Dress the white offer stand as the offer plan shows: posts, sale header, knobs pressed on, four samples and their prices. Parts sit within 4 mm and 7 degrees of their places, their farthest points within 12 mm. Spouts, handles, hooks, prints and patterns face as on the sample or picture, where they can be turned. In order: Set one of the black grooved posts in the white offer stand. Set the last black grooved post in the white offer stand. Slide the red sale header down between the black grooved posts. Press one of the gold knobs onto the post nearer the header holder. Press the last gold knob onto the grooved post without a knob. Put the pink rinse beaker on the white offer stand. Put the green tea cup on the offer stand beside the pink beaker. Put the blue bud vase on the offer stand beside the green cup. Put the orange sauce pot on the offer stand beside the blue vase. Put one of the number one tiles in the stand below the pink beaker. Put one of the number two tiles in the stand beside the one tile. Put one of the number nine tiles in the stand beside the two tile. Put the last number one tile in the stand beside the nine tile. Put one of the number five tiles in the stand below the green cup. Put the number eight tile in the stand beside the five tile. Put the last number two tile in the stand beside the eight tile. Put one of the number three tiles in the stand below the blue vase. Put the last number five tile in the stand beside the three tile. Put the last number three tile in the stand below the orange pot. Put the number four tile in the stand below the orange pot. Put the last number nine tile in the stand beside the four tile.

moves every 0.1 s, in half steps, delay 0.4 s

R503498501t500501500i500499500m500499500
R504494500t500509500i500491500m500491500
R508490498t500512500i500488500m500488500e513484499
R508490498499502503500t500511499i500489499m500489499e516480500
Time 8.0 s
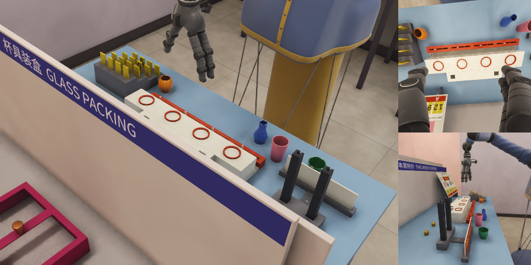C540 R503665525500600500564500424152t500408677i515590678m485590678e465553626

Rt500508499i500490499m500490499
R504496500500500500500t500507500i500489500m500489500
Rt500506500i500488500m500488500
Rt500506500i500488500m500488500
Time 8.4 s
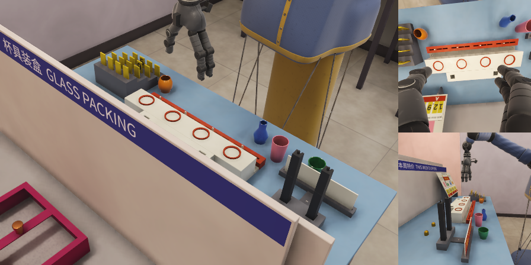C540 R503664525500600500564500423139t500418677i515580679m485580679e467551626

Rt500507500i500488500m500488500
Rt500508500i500488500m500488500
R507496500t500508500i500488500m500488500
R507496500t500509500i500488500m500488500
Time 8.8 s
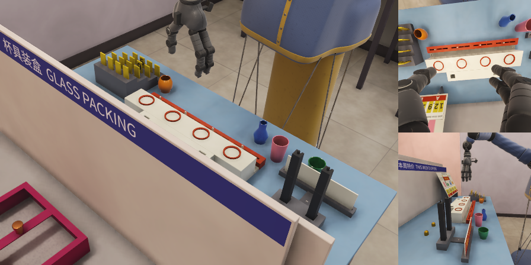C540 R503663525499600500564500423116t500427677i515566678m485566678e468550626

Rt500509500i500488500m500488500
Rt500510500i500488500m500488500
Rt500510500i500488500m500488500
Rt500510500i500488500m500488500
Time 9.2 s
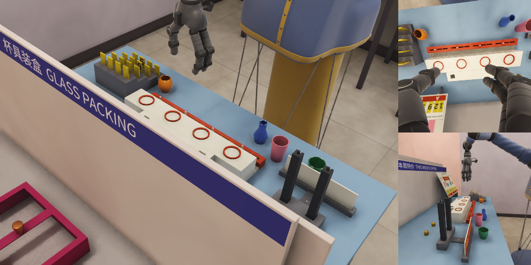C540 R504663525499600500564500423093t500437677i515552678m485552678e468550626

Rt500512500i500495500m500495500 B500501500
Rt500512500i500495500m500495500 B500506499
Rt500512500i500496500m500496500 B499515498
R507498496i500499500m500499500 B498525496
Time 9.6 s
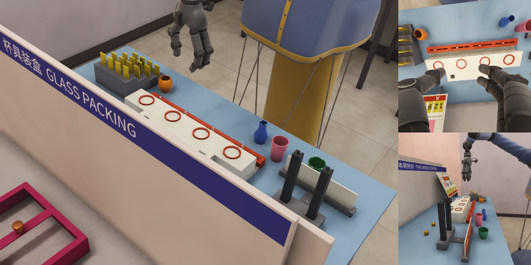C540 R504663525499600500564500423066t500448677i515537678m485537678e468550626

Rt500506499i500494499m500494499 B498534494
Rt500504500i500499500m500499500 B498543493
Rt500506499i500495499m500495499 B497550493
Rt500501500i500501500m500501500 B496556492
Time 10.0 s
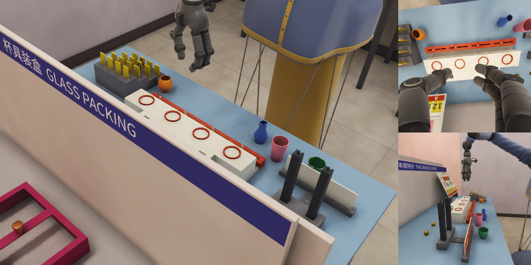C540 R506663522500600500564500423046t500463677i515531678m485531678e470550624

Rt500501500 B496561490
B497564490
B497567490
B496569489
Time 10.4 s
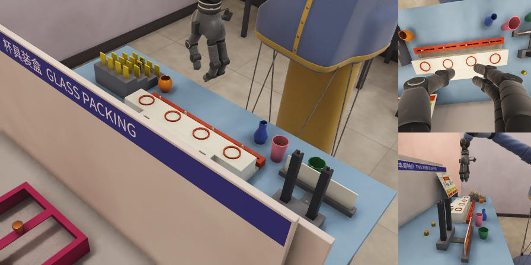C540 R517663510500600500562500421036t500469676i515527677m485527677e482550613

B496568489
B496566490
B496563491
B497558491
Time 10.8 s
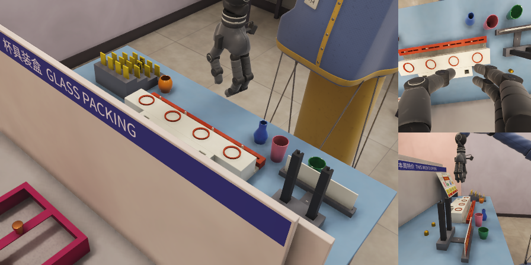C540 R532663492500600500559500420038t500469676i515529678m485529678e499550597

B497553492
B497546493
B498538494
B499529495
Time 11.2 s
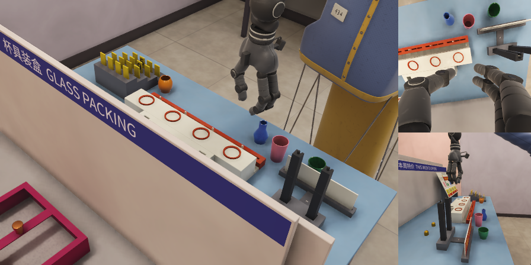C540 R547663474499600500557501418038t500469676i515529678m485529678e517550580

B499520497
B499511499
hold
hold
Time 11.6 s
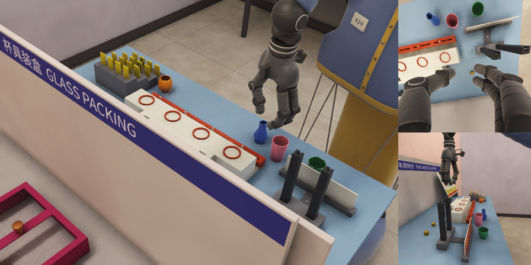C540 R556663462499600500555501417038t500469676i515529678m485529678e530550568

hold
hold
hold
hold
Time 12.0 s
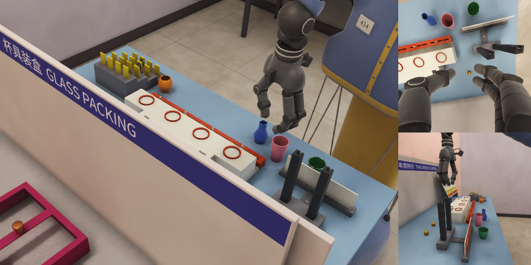C540 R558663459499600500555501416038t500469676i515529678m485529678e533550564

R503498501
Re494500497
R503500501e492496493
Re490492492
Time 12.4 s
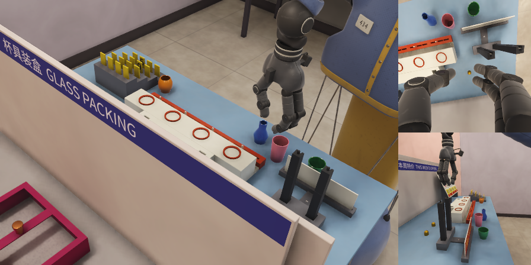C540 R558663459499600500555500416038t500469676i515529678m485529678e533550564

R503500498e489492490
Re488488491
Re487488489
Re487486489
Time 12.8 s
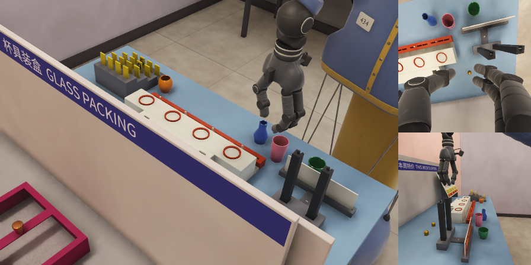C540 R558663460500600500555500416038t500469676i515529678m485529678e532548563

Re487486489
Re487486489
Re489488490
Re489488490
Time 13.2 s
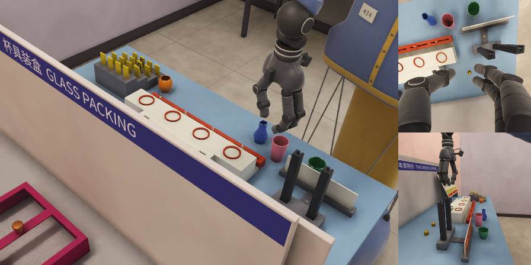C540 R557663459499600500555501416038t500469676i515529678m485529678e530546562

Re490490492
R502496499e492492493
Re493496495
Re495496496
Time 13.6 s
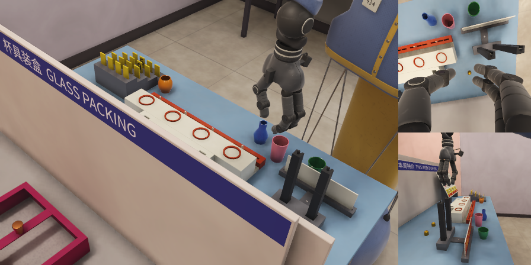C540 R558663459500600500555501416038t500469676i515529678m485529678e528542559

hold
hold
hold
hold
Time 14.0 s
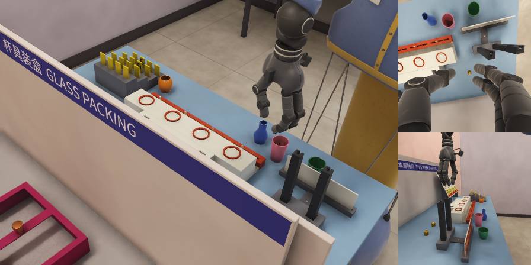C540 R557663459500600500555500416038t500469676i515529678m485529678e527539558

hold
R508490498500498500500
R514486492500494500500
R528490484500490500500
R540500474500486500500
R555514463500482500500
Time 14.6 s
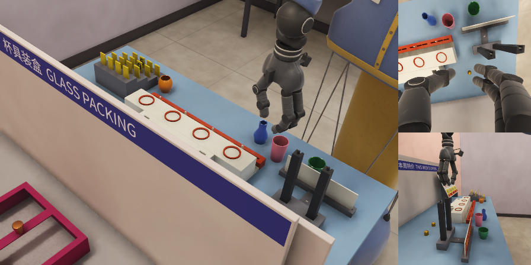C540 R557663459499600500555500416038t500469676i515529678m485529678e527539558

R564524458500478500500e528512442
R559532463500478500500e528514444
R546532471500482500500
R528528484498488501500
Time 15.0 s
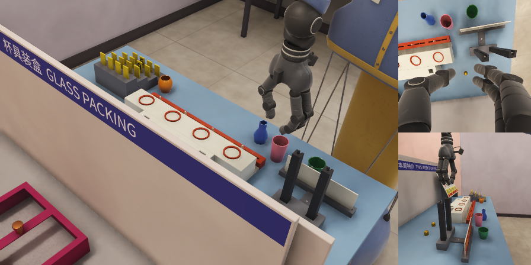C540 R564662455500600500562500422038t500469676i515529678m485529678e531539551

R514518492497492499500
R506508499
hold
hold
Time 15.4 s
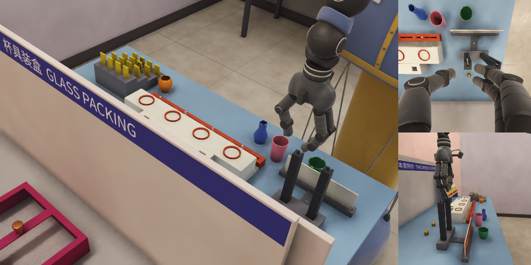C540 R574669448500600501572501431038t500469676i515529678m485529678e535541542

hold
R503506501
R503518501
R501534502502498499500
